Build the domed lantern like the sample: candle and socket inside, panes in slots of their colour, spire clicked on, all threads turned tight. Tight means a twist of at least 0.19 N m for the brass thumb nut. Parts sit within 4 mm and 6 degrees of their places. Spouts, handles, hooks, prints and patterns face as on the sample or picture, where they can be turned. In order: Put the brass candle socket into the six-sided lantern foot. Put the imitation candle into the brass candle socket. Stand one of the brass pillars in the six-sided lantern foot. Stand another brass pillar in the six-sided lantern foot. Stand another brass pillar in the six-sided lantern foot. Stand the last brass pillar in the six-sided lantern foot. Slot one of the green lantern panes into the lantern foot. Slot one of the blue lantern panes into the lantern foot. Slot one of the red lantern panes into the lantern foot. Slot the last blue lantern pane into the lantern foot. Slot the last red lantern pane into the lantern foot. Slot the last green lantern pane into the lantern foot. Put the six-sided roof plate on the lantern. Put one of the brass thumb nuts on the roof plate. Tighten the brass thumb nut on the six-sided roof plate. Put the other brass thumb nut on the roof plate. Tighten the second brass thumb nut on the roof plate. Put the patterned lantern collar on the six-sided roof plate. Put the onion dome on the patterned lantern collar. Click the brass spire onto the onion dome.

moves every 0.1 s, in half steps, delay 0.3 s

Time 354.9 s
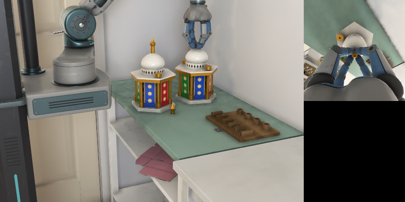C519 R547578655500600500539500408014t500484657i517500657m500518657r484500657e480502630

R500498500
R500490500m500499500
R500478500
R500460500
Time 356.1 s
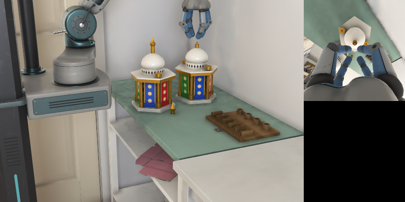C519 R544567648500600501537501407030t500475657i525500657m500524657r476500657e477498626

R463548407507512509500
R464544405505514506500
R465544407505514506500e487500461
R465554415505514508500
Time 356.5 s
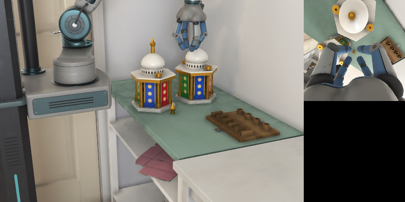C519 R537576630496600505529506405030t500475657i525500657m500524657r476500657e471494618

R466568425505514508500
R472586448503514508500
R475596468503512508500
R481594488502508504500
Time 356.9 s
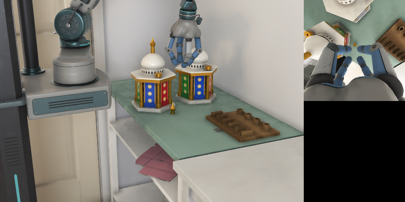C519 R529587611491599511519512403030t500475657i525500657m500524657r476500657e469494609

R486586501500504502500e525530494
R489566507e518532497
R494546505
R496530504
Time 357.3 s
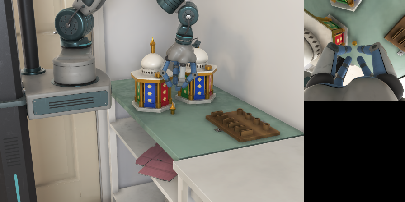C519 R524606606487598514511515402030t500475657i525500657m500524657r476500657e475498604

R498520502
R498512502
R498506502
R500502502
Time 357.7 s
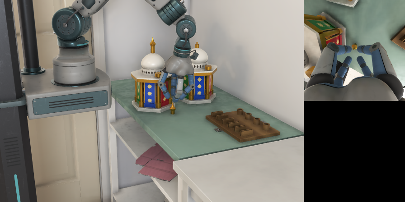C519 R523616606487598514510515402030t500475657i525500657m500524657r476500657e478503604

R500502500
hold
hold
hold
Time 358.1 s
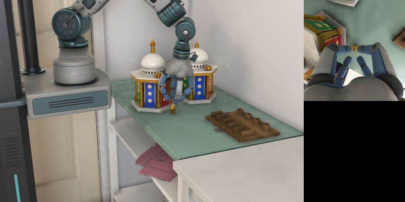C519 R522617607487598514510515402030t500475657i525500657m500524657r476500657e479504604

R500508502
R500516502
R498528504
R496536506
R496534506
